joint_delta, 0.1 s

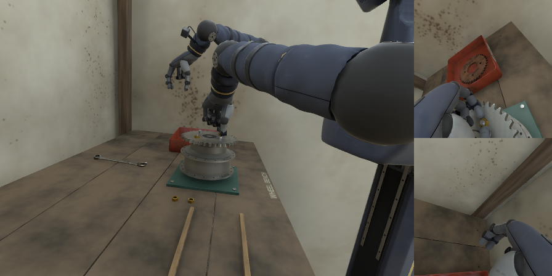R joints 132 49 -122 95 80 -81 79, 595 -337 241, 0 0 -100, 80 -60 0, 61, tips 15 9 124, 24 84 125, 6 85 125, -10 40 66, -21 39 59. L joints 83 22 -77 99 95 -65 -16, 461 -62 115, -1 0 -100, 1 100 0, 6, tips 18 -31 107, 18 -61 108, 6 -44 67, -10 -41 61, -22 -40 55. Torso joints 637. Base. Camera 572 515 246, -12 -96 -23, -99 11 8

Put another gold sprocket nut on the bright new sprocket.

R500500500500500500500499t500500500i500500500m500500500r500500500l500500501 L500500500500500500500505t500503500i499497499m500500504r500500502l500500501 B500500500
